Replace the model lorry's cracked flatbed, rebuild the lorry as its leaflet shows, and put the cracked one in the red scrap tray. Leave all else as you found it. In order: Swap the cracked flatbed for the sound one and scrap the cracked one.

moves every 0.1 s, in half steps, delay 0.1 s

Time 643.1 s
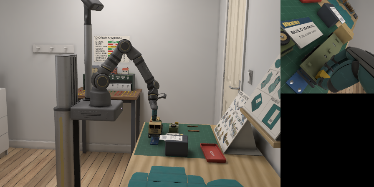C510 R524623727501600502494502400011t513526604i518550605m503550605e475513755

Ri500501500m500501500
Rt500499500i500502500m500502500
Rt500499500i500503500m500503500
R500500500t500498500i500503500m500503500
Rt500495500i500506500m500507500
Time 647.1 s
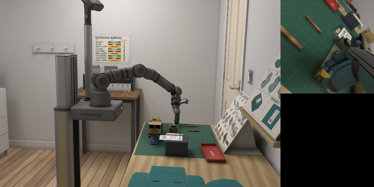C510 R563637760500600500488500401012t513527604i518552605m503552605e497553767

R456448450e473406479
R435448428500498500500
R425450415
R418454410
R417456408
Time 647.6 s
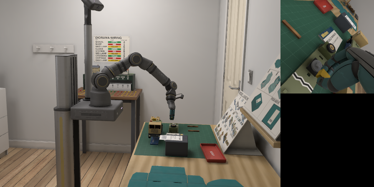C510 R552626747501600501489501401012t513527604i518552605m503552605e491534763

R416462406
R420470411501500502500
R434486427
R451498445
R473504470
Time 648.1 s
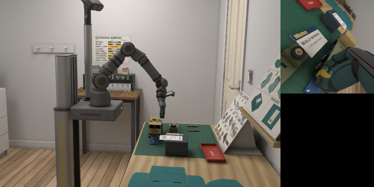C510 R535620729501600501489501401012t513527604i518552605m503552605e480518756

hold
hold
R499500498
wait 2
R502502499500494504500t500508498m501496499
R504504500501488506500
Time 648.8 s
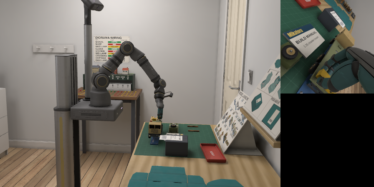C510 R533620726500600501489501401012t513527604i518552605m503552605e479516755

hold
hold
R500502500
R500506500
R500510500
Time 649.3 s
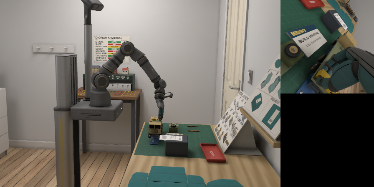C510 R533621727497600501494501400012t513527604i518552605m504551605e480517755

R499512498
hold
hold
hold
R499494498
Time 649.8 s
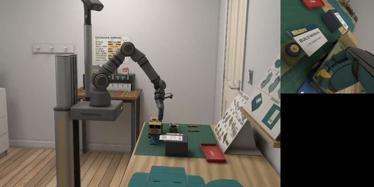C510 R533622727497600501494501400012t513527604i518551604m504551605e480517755

R499484498
R499484498
hold
hold
hold
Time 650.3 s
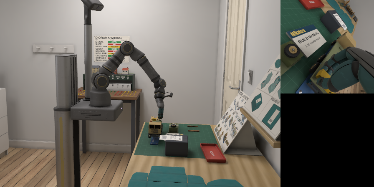C510 R533620727497600501494501400012t513527604i518551604m504551605e479516755

R501500497498500501500
R502502499496502502500
R502504499
R502504499t501509497i499496499m500496498
R501506497
R501508497
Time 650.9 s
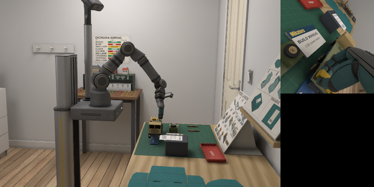C510 R533621727496600499493499400012t513527604i518552605m504551605e480517756

R499510498
R499512498
hold
hold
hold
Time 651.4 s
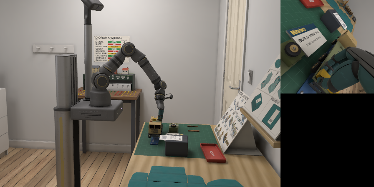C510 R533623726496600499493499400012t513527604i517552605m504551605e481518756

hold
Rt500504499i500497499m500498499
R502498499t500499500i500499500m500499500
Ri500501500m500501500
Rt500499500i500502500m500502500
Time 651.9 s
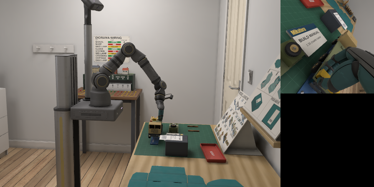C510 R533623726496600499493499400013t513526604i517552605m504551605e481518756

Rt500498500i500503500m500503500
Rt500497500i500503500m500503500
Rt500497500i500503500m500505500
Rt500497500
R499496498i500502500
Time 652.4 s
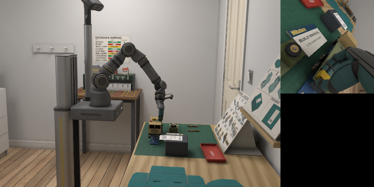C510 R534623727496600499493499400020t513523604i517556605m504556605e481518756

R499482498500498500500t500498500
R502468499500494500500t500497500i500503500m500503500
R507464497500484500500t500491501i500508501m500508500
R511470495500474500500t500486501i500513501m500513500
R516482493500464500500t500483500i500516500m500516500
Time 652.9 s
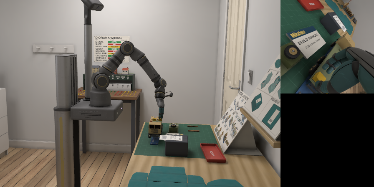C510 R534619726497600499497499400030t513518604i517561605m504561605e478516755

R519488494500458500500t500486500i500513500m500513500
R521494493502454499500
R522494495502454499500
R521496493502454499500
R521496493502454499500
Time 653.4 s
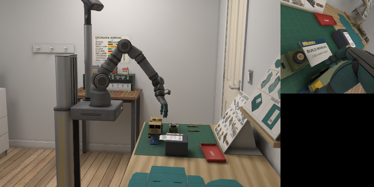C510 R538616725497600499527500404066t513500605i517578606m504578605e475513753

R521498493502454499500
R521498493502454499500
R521498493501454497500
R523496492501454497500
R521496493501454497500
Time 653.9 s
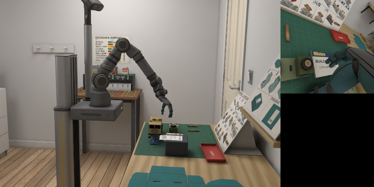C510 R542615724498600499558500419066t513499605i517578606m504579605e473511751

R523496492502454499500
R521496493502454499500
R522496490502454499500
R521496493501454497500
R523498492501454497500
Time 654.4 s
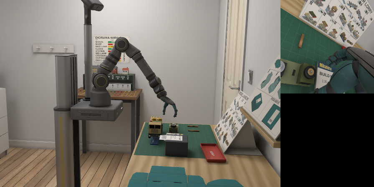C510 R547615723499600499583500444066t513499605i517578606m504579605e472510748

R521502493502454499500e507504462
R523508492502456499500e509508448
R520520491502458499500e524516471
R519536494502462499500e538528502
R512550497500472500500
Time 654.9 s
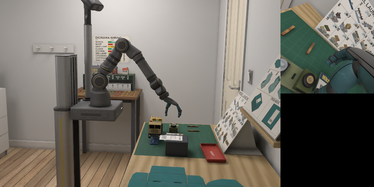C510 R552616721500600500597500474066t513499605i517578606m504579605e475512741

R510554498500484500500
R503540497
hold
hold
hold
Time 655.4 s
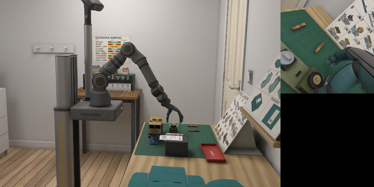C510 R553625721500600500599500487066t513499605i517578606m504579605e483518745

R499524498
R499548498t500501500m500497500
R499562498t500507500i500494500m500492500
R499552498t500510500i500490500m500488500
R499532498t500510500m500488500
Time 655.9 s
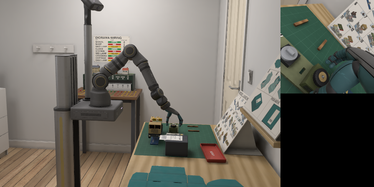C510 R553632721500600500599500487062t513501605i517577606m504575605e487523747

Rt500509500i500491500m500488500
Rt500497500i500490500m500501500
Rt500501499i500501499m500499499
Rt500507500i500500499m500498499
Rt501513499i500499499m500496499
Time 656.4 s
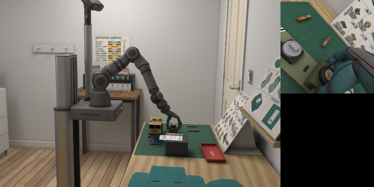C510 R553635721500600500599500487050t513504605i517567606m504568606e489526748

Ri500496500
Rt500512499i500494500m500494499
Ri500493500m500493499
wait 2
R499482498
R497460497
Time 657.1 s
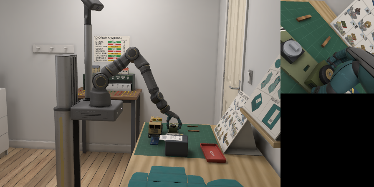C510 R553636721500600500599500487047t513507604i517568606m503567605e489526749

R486430484
R473414468500498500500e437436462
R451416441
R434430422500498500500
R421454406
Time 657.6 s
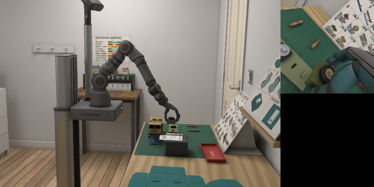C510 R548621714501600500599499488047t513507604i517567606m503567605e480516743

R414472401
R412486397501498502500
R416496402
R430506417
R447516440
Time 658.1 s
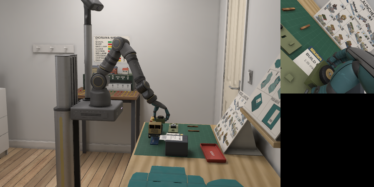C510 R530615693501600500599499489047t513507604i517567606m503567605e471510734

R471514465
R488508483
hold
hold
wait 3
R501500502
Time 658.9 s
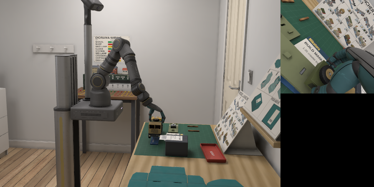C510 R525618687500600500599500489047t513507604i518567606m503567605e472511731

hold
hold
hold
R499502498500494500500
R498504496502492499500
R498506496502492499500
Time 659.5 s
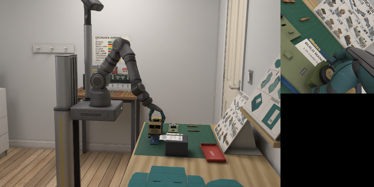C510 R524618687500600500600500490047t513507604i518567606m503567605e472511731

hold
R500506500
R500508500
R500510500
R502512499
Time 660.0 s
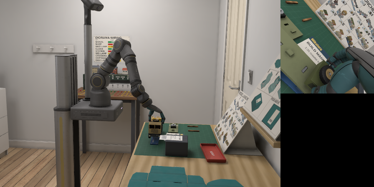C510 R524619687501600501600499493047t513507604i518567606m503567605e473512729

hold
hold
hold
hold
Rt500509500i500496500m500495499
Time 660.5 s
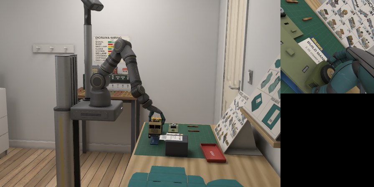C510 R524620687501600501600499493047t512507604i517567606m503567605e474513729

R499500498t500503500i500499500m500498500
Rt500499500i500501500m500501500
Rt500499500i500502500m500502500
Rt500498500i500502500m500502500
R500500500t500498500i500502500m500502500
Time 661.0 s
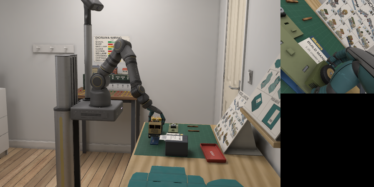C510 R524620687501600501600499493051t512505604i518569606m503569606e474513729

Rt500495500i500507500m500507500
Rt500495500m500507500
Rt500498500
hold
Rt500501500
R500498500
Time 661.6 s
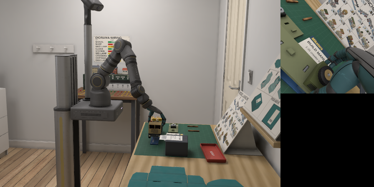C510 R524620687501600501600499493062t512501604i518576606m503576606e474513729

R501480502
R504458505t500503500m500498499
R515444524t500506500i500497499m500495499
R528446547i500497500m500495500
R544464574500502500500t500505500i500496500m500496500
R557484593500504500500t500502500i500498500m500499500
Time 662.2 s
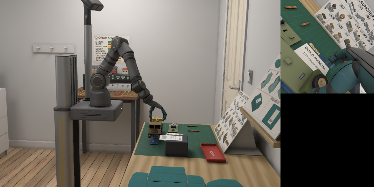C510 R526613691501600500600499493054t512506604i518574605m503572605e468509732

R562506604t501506500i500496500m500498500
R564518607500504500500t500501500m500499500
R563524606t500504500m500498500
R563526606500504500500t500499500m500500501
R563528606m500500501e538520545
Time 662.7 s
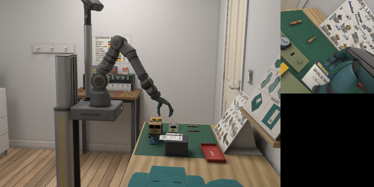C510 R539613712501600500599499490046t513510604i518569605m503570605e468508740

R563530606500502500500t500498500m500501500e542526554
R560538600500502500500
R555546594
R543552571500502500500
R529550546m500499500
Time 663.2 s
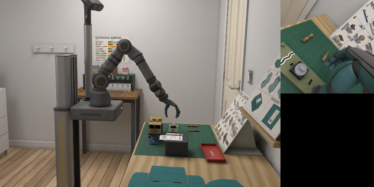C510 R552621734500600500599500488048t513509604i518569606m503570605e477514750

R516536521499502498500
hold
hold
hold
hold
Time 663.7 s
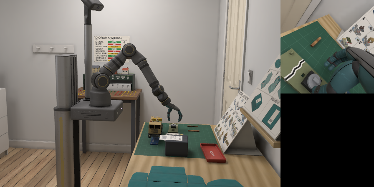C510 R556628741500600500599500487047t513509604i518569606m503569605e483521758

hold
R499500498
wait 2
R497524499
R495546498t500503500i500497500m500497500
R497558497t500509500i500492500m500491500
R499550498t500512500i500488500m500488500
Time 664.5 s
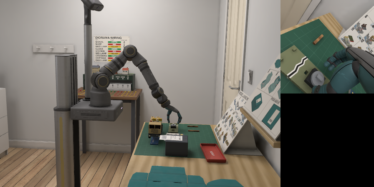C510 R555633741500600500599500487044t513511604i517568606m503568605e484523761

R499530498t500511500i500488500m500488500
R499514498t500510500i500494500m500495500
Rt500503499i500498499m500500499
R499504498t501507498i500496498m500499498
Rt501511497i500493498m500497498
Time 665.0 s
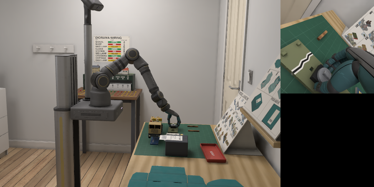C510 R555637741501600500599499487031t512517605i518560606m503560606e487528764

hold
Rt501511498i500493499m500496500
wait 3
R499482498
R498458496
R490422487
R477402473501500502500e440418435
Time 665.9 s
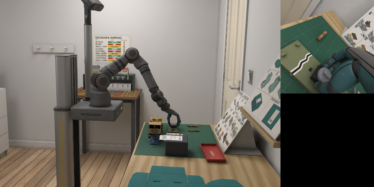C510 R555635740501600500599499487030t513517604i518560606m503560606e486526763

R457400447e428416423
R436418426e426428424
R418448405500498500500e436446435
R409476396
R406498393500496500500
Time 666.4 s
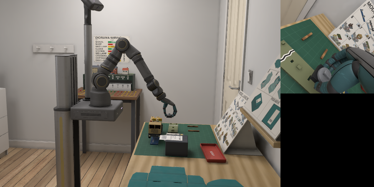C510 R546617729501600500599499487029t513517604i518560606m503560606e472510749

R409510396
R424520414
R442526434
R467522465
R486512482
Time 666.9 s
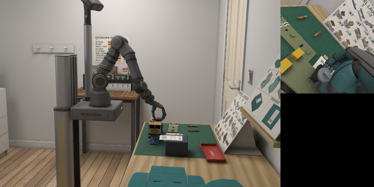C510 R528619709501600500599499489029t513517604i518560606m503560606e469508741

R498504496498498501500
hold
hold
hold
R499502498503502501500i499492498m501495498
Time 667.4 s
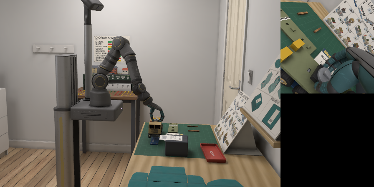C510 R526620707501600499600499490029t513517604i518560606m503560606e470509740

R501504497
R501508497
R502510499
R500512500
R500512500
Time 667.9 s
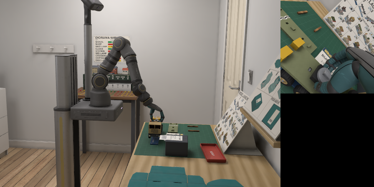C510 R526622707500600500599500489029t513517604i517559605m504559605e472510740

R500510500
hold
hold
hold
R500500500t500506499i500497499m500498499
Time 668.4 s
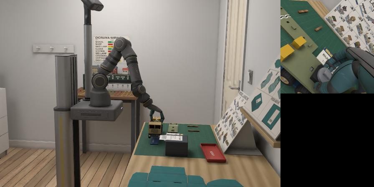C510 R526623707500600500599500489029t513517604i517559605m504559605e473511740

Rt501500500i500499500m500499500
Rt500499500i500501500m500501500
Rt500498500i500502500m500502500
Rt500498500i500502500m500502500
Rt500497500i500503500m500503500
Rt500496500i500506500m500506500
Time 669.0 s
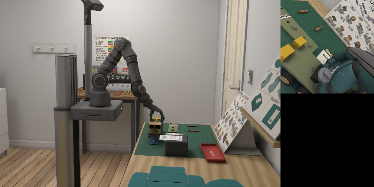C510 R526623707500600500599500489035t513514604i517562605m504562605e473511740

hold
hold
R501482502
R501468513t500498500i500502500m500502500
R502462543t500493500i500508500m500508500
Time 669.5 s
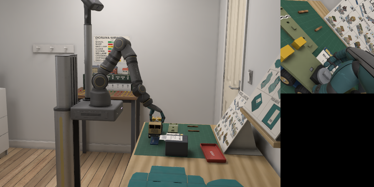C510 R526622707500600500599500489044t513511604i517567605m504567605e473511740

R500470579t500488500i500513500m500513500
R502480611t500488500i500512500m500512500
R503486628
R502494635t500496500
R501500638
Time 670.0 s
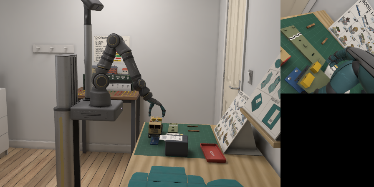C510 R526616727500600500599500489071t512497605i517581605m504581605e461505745

R500510636501502502500e485506584
R499518630
R501530605
R501538570
R502534534
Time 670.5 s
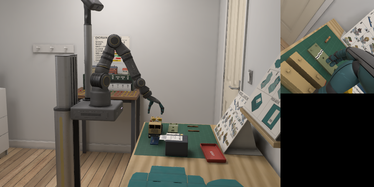C510 R526620754500600500599500488072t512497605i517582605m504582605e458506761

R501518513
hold
hold
hold
R499520498
R499542498499498498500
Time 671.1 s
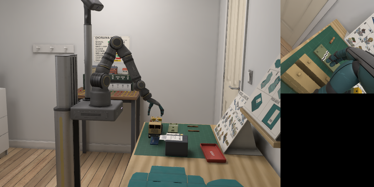C510 R526623757500600500599500488072t512497605i517582605m504582605e460509767

R499568498
R502578499
R499570498
R499552498t500502500i500498500m500497500
R499528498t500508500i500492500m500492500
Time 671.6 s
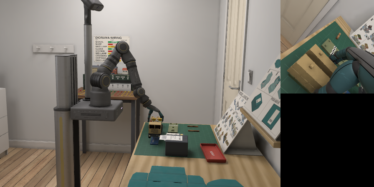C510 R526636757500600500599500489072t512497605i517582605m504582605e470519775

R499514498t500511500i500488500m500488500
Rt500510500i500489500m500488500
Rt500502500i500503500m500491500
Rt500503500i500499500m500501500
Rt500508500i500496500m500500499
